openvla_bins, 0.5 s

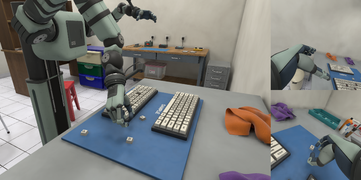R -16 95 469, 42 88 21, -28 35 -89, 15, tips 14 20 91, 14 58 92, 6 37 62, -8 34 55. L 62 -408 927, 1 73 -68, -100 7 6, 81, tips 13 10 103, 18 -89 104, 3 -89 105, -11 -90 102. Base. Camera 311, 0 -93 -37

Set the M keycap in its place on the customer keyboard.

125 151 117 127 126 125 46 128 128 128 128 128 128 128 128 128 128 128 128 128 128 127 128 128 128 255 128 128 128 128 128 128 128 128 128 128 128 128 128 128 128
